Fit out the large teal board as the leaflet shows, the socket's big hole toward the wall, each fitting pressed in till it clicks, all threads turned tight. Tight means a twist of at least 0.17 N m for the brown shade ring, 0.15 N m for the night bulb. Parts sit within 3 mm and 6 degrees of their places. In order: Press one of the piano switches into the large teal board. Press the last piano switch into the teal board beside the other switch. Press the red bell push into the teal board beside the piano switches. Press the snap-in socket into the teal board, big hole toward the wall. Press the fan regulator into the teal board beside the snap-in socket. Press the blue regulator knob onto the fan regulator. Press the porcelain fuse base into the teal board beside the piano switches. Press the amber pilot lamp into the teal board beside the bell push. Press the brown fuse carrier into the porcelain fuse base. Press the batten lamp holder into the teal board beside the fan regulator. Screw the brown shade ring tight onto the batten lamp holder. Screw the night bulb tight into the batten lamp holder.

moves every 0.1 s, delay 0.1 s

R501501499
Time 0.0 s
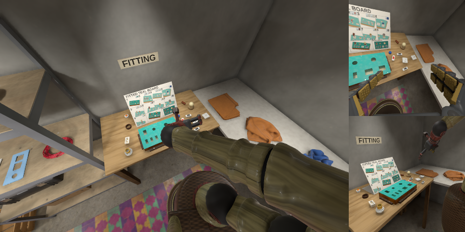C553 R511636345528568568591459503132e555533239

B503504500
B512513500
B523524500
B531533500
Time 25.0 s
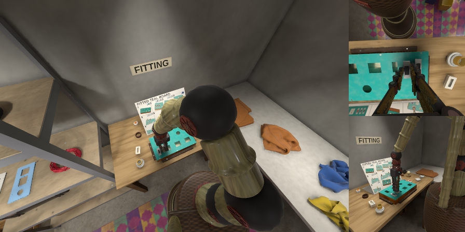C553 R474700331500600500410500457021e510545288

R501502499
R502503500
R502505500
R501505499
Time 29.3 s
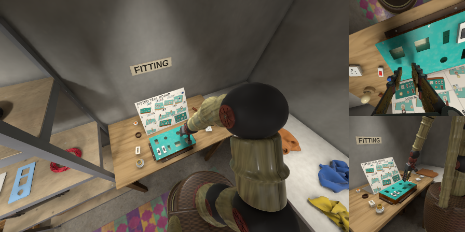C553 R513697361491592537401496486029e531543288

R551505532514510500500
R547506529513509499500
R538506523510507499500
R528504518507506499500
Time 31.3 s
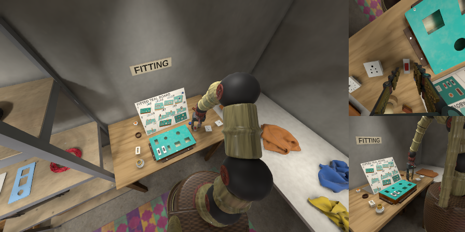C553 R538709383500600506400500504041e539556316

R501517499
R501511498
hold
hold
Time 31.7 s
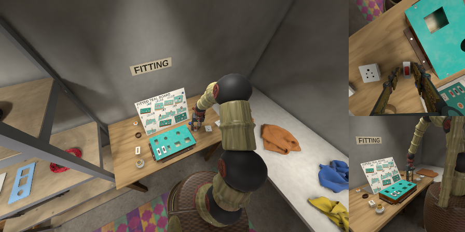C553 R538715383501600500400501504041e539561323

hold
R500501500500500500469
hold
hold
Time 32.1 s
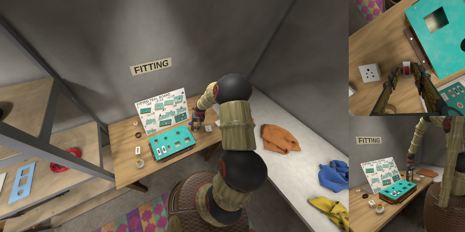C553 R538715383501600500400501504041e539561323

hold
hold
hold
hold
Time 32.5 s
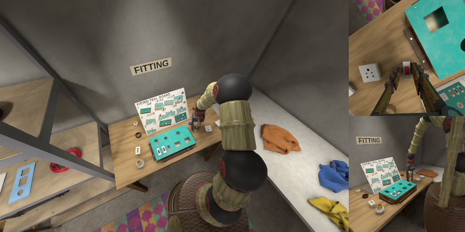C553 R538714383501600500400501504031e539561323

hold
hold
hold
hold
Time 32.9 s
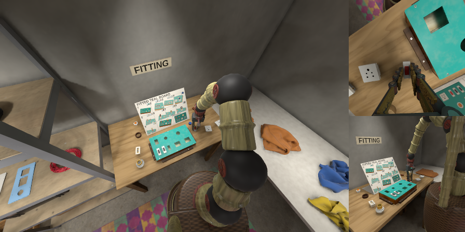C553 R538714383501600500400501504021e539561323

hold
R500499499
R499490498500499500500
R498479497500498500500
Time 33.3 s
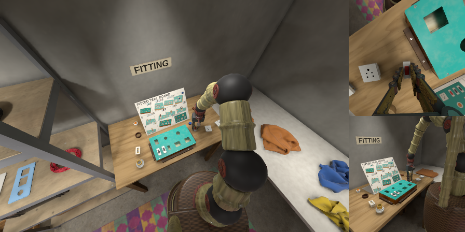C553 R538714383501600500400501504021e539561323

R493467493500497500500
R487462488500495500500
R477466480500493500500
R469475472499491501500
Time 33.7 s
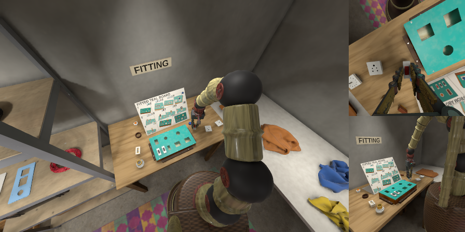C553 R534700379501600501400501497021e538553314

R463485467499490501500
R460493466499490500500
R458498464499490500500
R458500464499489501500
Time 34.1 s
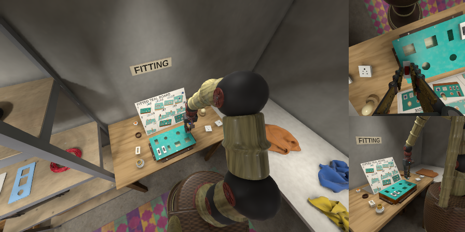C553 R517694365501600501401501483021e531545302

R459501464499489501500
R460502463499490501500
R459502464499490501500
R460503464499491501500
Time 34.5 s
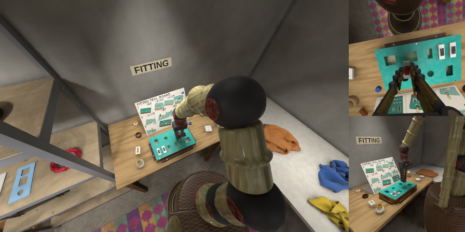C553 R500694350501600501405501468021e524543293

R463506467499492501500
R468510471500494502500
R480515481500496502500
R491518490499498501500
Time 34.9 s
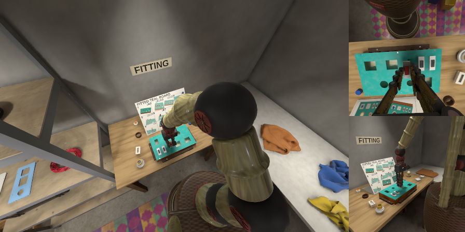C553 R485696337501600501409501458021e518542288

R498513497
R500505499
hold
hold
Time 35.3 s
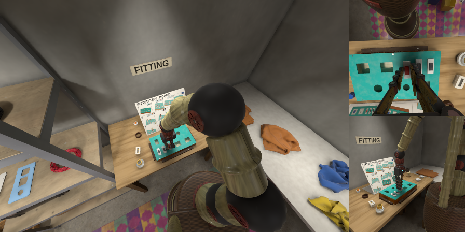C553 R484700336500600500410500457021e515545290

R501501499
R501503499
R501505499
R501506499
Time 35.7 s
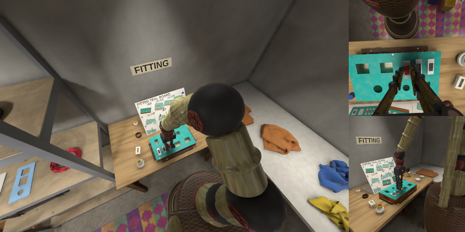C553 R484701336500600500410500457021e515545290

R501505499
R501505499
R501506499
R501506500
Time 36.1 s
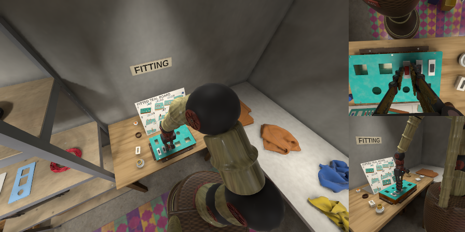C553 R483703336500600500410500457021e514546291

R501507499
R501505499
R501505499
R501506499
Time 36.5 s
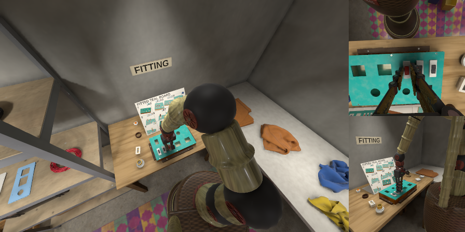C553 R484705336500600500410500457021e513547293

R501506499
R501508499
R501510499
R501512499
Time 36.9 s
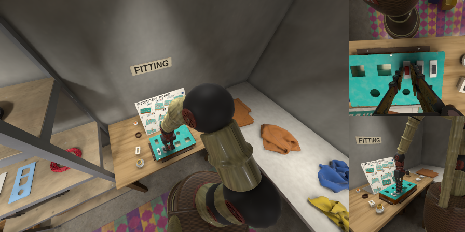C553 R483706336500600500410500457021e512548294

R501514499500500500500
R500501500
R501501499
hold
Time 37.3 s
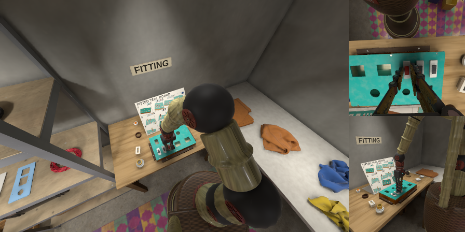C553 R483706336500600500410500457021e512548294

hold
hold
hold
R501501499500500500510
R501501499500500500508
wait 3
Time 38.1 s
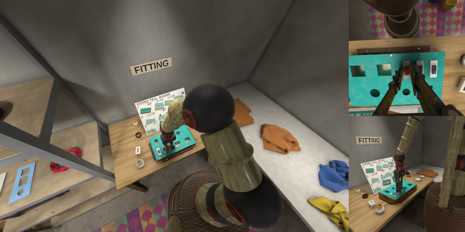C553 R483706336500600500410500457022e512548293

hold
R501500499
R501494499
R502487499
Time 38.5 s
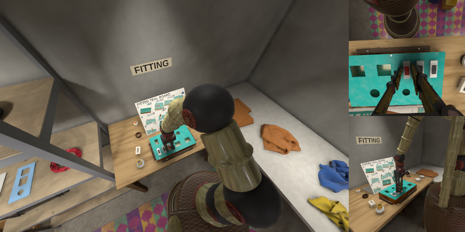C553 R483706336500600500410500457029e512548293

R506483502501500501500
R513483506501498501500
R525488511503494502500
R536494517507490502500
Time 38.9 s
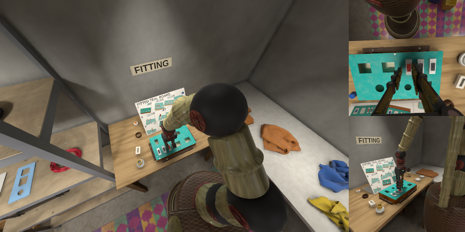C553 R486700337499600501410500456029e517544289

R540498519509487502500
R540500519511485501500
R538500518512484500500
R536500516512484498500
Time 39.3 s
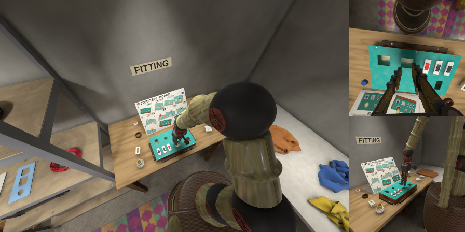C553 R501698345494599512420503441029e526542287

R534501516512485497500
R533501516512486496500
R533501515512486494500
R532500515512486493500e510500501
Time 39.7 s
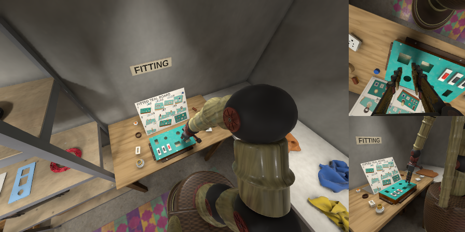C553 R515698352492596527435516426029e533542285

R533501515511486493500e510501504
R534501515511486492500e511504501
R535500515511487490500e511505499
R535499514510488489500
